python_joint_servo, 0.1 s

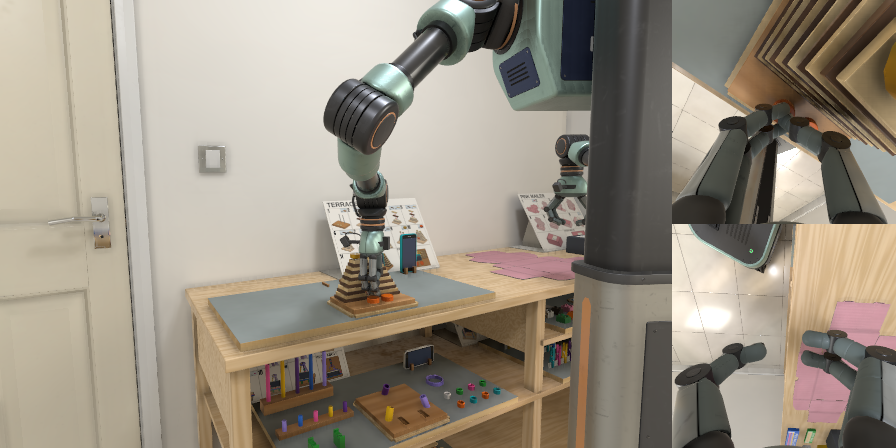R joints 4 -2 111 -2 -115 -31, 422 -229 192, 0 0 -100, 87 50 0, 35, tips 0 -26 130, 12 26 131, -12 25 131. L joints -37 43 112 35 -70 166, 234 395 68, 0 0 -100, 87 -50 0, 0, tips 0 2 143, 12 -2 145, -12 -1 145. Torso joints 870. Base. Camera -700 543 326, 99 -6 -10, -7 -100 -2
right.servo_j([0.070, -0.035, 1.933, -0.039, -2.002, -0.533])
right.gripper.move(0.035)
right.move_thumb(0.000, -0.026, 0.130)
right.move_index(0.012, 0.026, 0.131)
right.move_middle(-0.012, 0.025, 0.131)
left.servo_j([-0.653, 0.752, 1.955, 0.617, -1.218, 2.896])
left.gripper.move(0.000)
left.move_thumb(0.000, 0.002, 0.143)
left.move_index(0.012, -0.002, 0.145)
left.move_middle(-0.012, -0.001, 0.145)
torso.move(0.870)
base.move(0.000, 0.000, 0.000)

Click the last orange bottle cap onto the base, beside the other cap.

right.move_index(0.012, 0.025, 0.131)
left.servo_j([-0.645, 0.735, 1.938, 0.609, -1.215, 2.879])
left.move_thumb(0.000, 0.003, 0.142)
left.move_middle(-0.012, 0.000, 0.144)
